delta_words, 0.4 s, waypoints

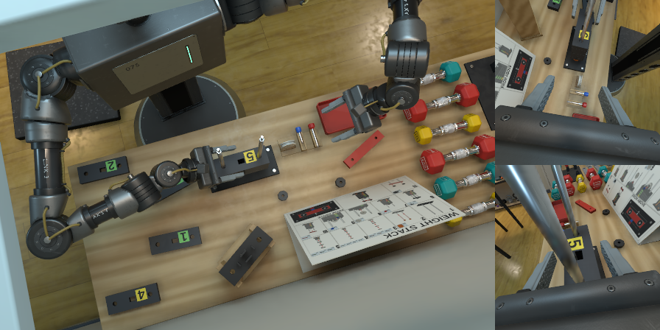R -31 1147 224, 88 41 26, 28 0 -96, 72. L 227 1025 300, -62 76 -18, -28 0 96, 72. Base. Camera 1311, 0 98 18, 100 0 0

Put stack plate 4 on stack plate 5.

R left 136 down 11 near 67 tipaway 0 open 1 L left 1 up 1 tipaway 0 B500500500
